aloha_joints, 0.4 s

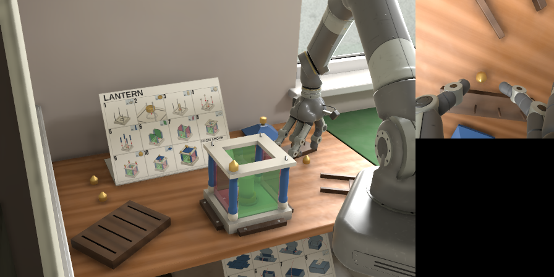R joints 56 45 1 93 -14 49 -135, 393 -487 62, -1 1 -100, 39 92 1, 51, tips 0 -39 176, 30 121 160, 0 36 178, -30 125 157. Torso joints 776. Base. Camera 22 922 793, 41 -80 -44, -89 -45 -1
[0.984, 0.788, 0.019, 1.627, -0.248, 0.859, -2.351, 0.34, 0.000, -0.039, 0.176, 0.030, 0.121, 0.160, 0.000, 0.036, 0.178, -0.030, 0.125, 0.157, 0.776, 0.000, 0.000, 0.000]

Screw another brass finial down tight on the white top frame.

[0.996, 0.800, 0.027, 1.620, -0.252, 0.843, -2.377, 0.34, 0.000, -0.039, 0.176, 0.030, 0.125, 0.156, 0.000, 0.036, 0.178, -0.030, 0.125, 0.157, 0.776, 0.000, 0.000, 0.000]
